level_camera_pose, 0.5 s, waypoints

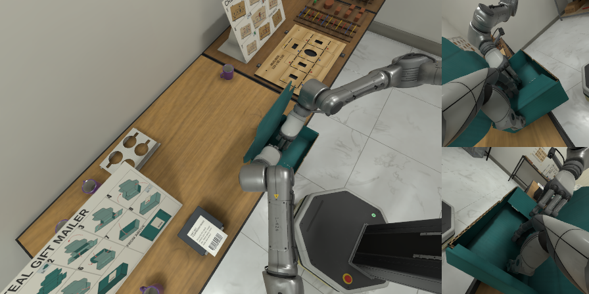R 244 799 379, -3 100 4, -59 1 -80, 44, tips 14 21 134, 26 81 135, 7 81 136, -11 43 71. L 151 756 262, 2 99 14, -59 13 -80, 52, tips 13 -14 134, 25 -82 135, 7 -83 135, -11 -82 131. Base. Camera 1548, -4 91 41, 100 4 0
R561700345497600504441501420044t500500500i500500500m500500500r500500500 L538689316502599514441513420052t500500500i500500500m500500500r500500500 B500500500

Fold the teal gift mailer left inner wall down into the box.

R561702345498600506441503420047i501507502m500499500 L537692315497600507441504419030t500490499i500506499m500504499r500506500
